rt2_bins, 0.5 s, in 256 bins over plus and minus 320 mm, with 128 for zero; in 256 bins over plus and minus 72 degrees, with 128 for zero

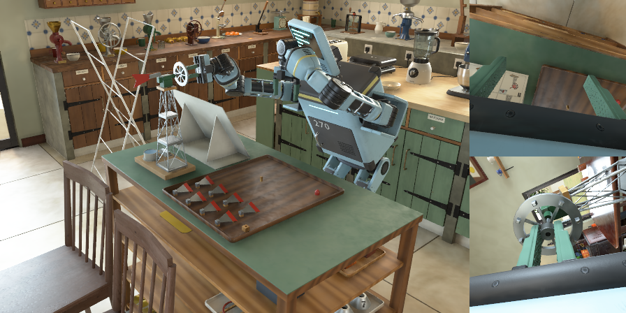R 781 -224 1281, 100 2 -3, -4 16 -99, 19. L 361 -65 1148, 0 0 -100, 0 100 0, 110. Base. Camera 1772 1280 1692, -59 -71 -40, -77 64 -1

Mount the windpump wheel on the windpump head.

0 130 128 128 128 128 128 255 128 128 128 128 128 128 0 128 128 128
